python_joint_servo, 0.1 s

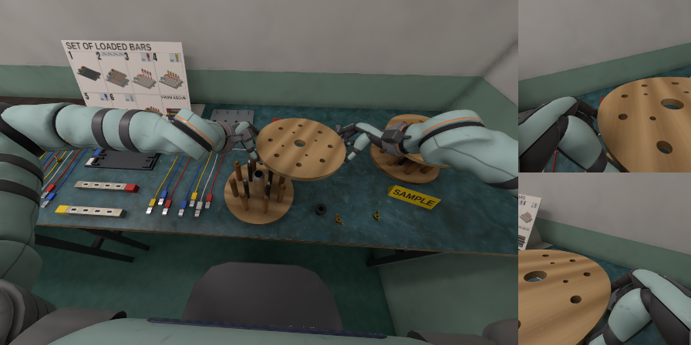R joints 39 80 -29 131 82 -57 91, 452 -182 157, 0 58 -81, 100 0 0, 52, tips 15 -7 103, 13 80 106, 5 37 63. L joints 82 59 -71 132 62 -74 140, 445 19 158, 3 -58 -81, -100 -5 0, 57, tips 13 7 102, 13 -89 104, 5 -37 63. Torso joints 237. Base. Head 3 49. Camera 138 3 499, 55 3 -83, 5 -100 -1
right.servo_j([0.689, 1.396, -0.505, 2.291, 1.424, -0.997, 1.593])
right.gripper.move(0.052)
right.move_thumb(0.015, -0.007, 0.103)
right.move_index(0.013, 0.080, 0.106)
right.move_middle(0.005, 0.037, 0.063)
left.servo_j([1.437, 1.022, -1.246, 2.312, 1.083, -1.296, 2.444])
left.gripper.move(0.057)
left.move_thumb(0.013, 0.007, 0.102)
left.move_index(0.013, -0.089, 0.104)
left.move_middle(0.005, -0.037, 0.063)
torso.move(0.237)
base.move(0.000, 0.000, 0.000)
head.move(0.052, 0.848)

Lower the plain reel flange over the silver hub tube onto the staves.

right.servo_j([0.693, 1.393, -0.507, 2.295, 1.420, -1.003, 1.601])
right.gripper.move(0.051)
right.move_thumb(0.018, -0.006, 0.103)
right.move_index(0.015, 0.079, 0.106)
right.move_middle(0.005, 0.036, 0.063)
left.servo_j([1.441, 1.018, -1.247, 2.308, 1.087, -1.300, 2.446])
left.gripper.move(0.055)
left.move_thumb(0.017, 0.006, 0.103)
left.move_index(0.014, -0.088, 0.104)
base.move(-0.003, -0.003, 0.017)
